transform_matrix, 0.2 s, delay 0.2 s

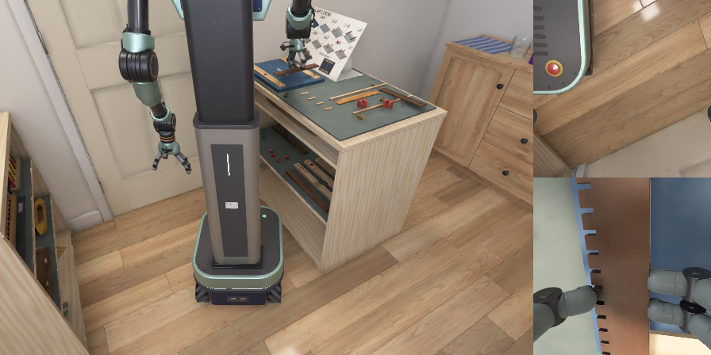R 541 -280 879, -18 -11 -98, 85 48 -22, 33, tips 0 -26 130, 12 24 130, -12 24 130. L 80 285 608, 0 6 -100, 3 100 6, 126, tips 0 75 145, 12 -74 147, -12 -74 147. Base. Camera -1068 -132 1480, 78 0 -62, 0 -100 0
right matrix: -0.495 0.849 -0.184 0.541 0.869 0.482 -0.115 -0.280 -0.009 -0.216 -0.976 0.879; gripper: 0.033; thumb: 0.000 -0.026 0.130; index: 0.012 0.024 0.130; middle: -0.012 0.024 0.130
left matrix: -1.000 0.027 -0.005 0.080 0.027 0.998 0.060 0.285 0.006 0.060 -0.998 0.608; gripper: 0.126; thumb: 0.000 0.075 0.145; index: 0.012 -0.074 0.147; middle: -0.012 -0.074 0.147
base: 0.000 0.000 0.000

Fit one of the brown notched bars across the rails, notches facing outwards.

right matrix: -0.495 0.841 -0.218 0.529 0.869 0.479 -0.126 -0.287 -0.001 -0.252 -0.968 0.855; gripper: 0.018; thumb: 0.000 -0.010 0.120; index: 0.012 0.012 0.126; middle: -0.012 0.012 0.126
left matrix: -1.000 0.027 -0.004 0.080 0.026 0.998 0.060 0.285 0.006 0.060 -0.998 0.608
